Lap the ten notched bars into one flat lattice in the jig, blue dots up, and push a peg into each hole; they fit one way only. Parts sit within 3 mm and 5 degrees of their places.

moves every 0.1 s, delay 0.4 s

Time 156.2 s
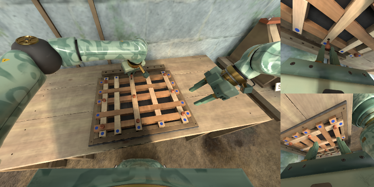C554 R559584307451587502497500400060e634534252 L486599357478590538413499451017e433536306 E500554

hold
L500499499
R500501499
hold
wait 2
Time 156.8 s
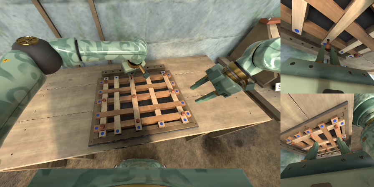C554 R559584308451587502497500400060e634534252 L486599357478590538413499451017e433536306 E500554

L500503500
L499506500
L499508500
L499509500
L500510500
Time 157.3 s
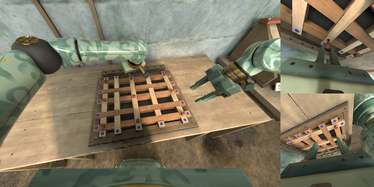C554 R559584308451587502497500400060e634534252 L486600357478590538413499451017e433537306 E500554

L500511500
L500509500
L500506500
hold
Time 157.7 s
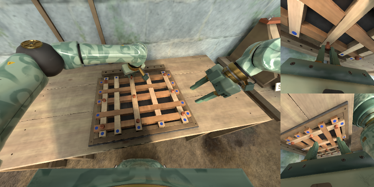C554 R559584308451587502497500400060e634534252 L485604357478590538413499452017e433539306 E500554

hold
hold
L500500499500500500515
L500499499
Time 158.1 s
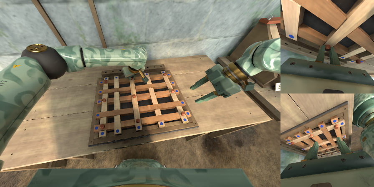C554 R559584308451587502497500400060e634534252 L485607357478590538413499452017e434541306 E500554

hold
L500497500
L500493500
L499487499
L496481498
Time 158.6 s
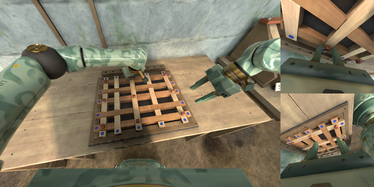C554 R559584308451587502497500400060e634534252 L485607357478590538413499452032e434541306 E500554

L491478497500500500505
L485479494
L479482493500500500508
L472486491
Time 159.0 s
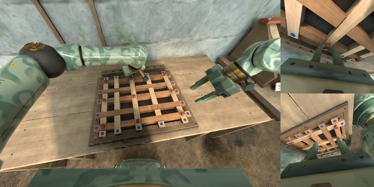C554 R559584308451587502497500400060e634534252 L485603357478590538413499452032e432538306 E500554

L464489488500500500510
L455488486
L448488483499500501505
L444488482
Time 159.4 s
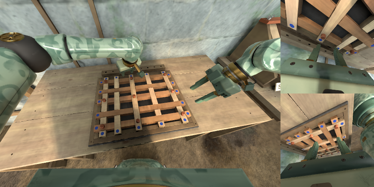C554 R559584308451587502497500400060e634534252 L477594355478590538412499452045e422533305 E500554

L445489482
L450489484
L459491487
L471494491
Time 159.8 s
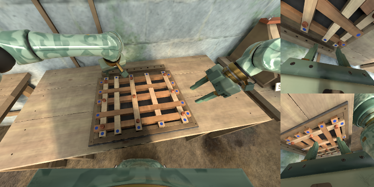C554 R559584308451587502497500400060e634534252 L457589348478590538412499452060e401529296 E500554

L482496494
L492498497
L498499499
hold
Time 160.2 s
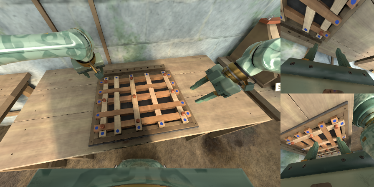C554 R559584308451587502497500400060e634534252 L437585342478590538412499452060e386528285 E500554

hold
hold
hold
hold
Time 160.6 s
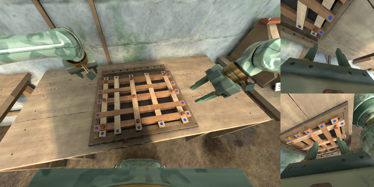C554 R559584308451587502497500400060e634534252 L434584341478590537412499452060e384528284 E500554

hold
hold
hold
hold
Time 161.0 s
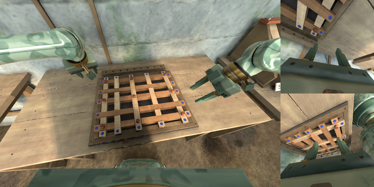C554 R559584308451587502497500400060e634534252 L434584341478590537412498452060e384528284 E500554

hold
hold
hold
hold
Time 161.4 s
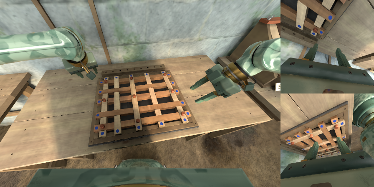C554 R559584308451587502497500400060e634534252 L434584341478590537412498452060e384528284 E500554

done
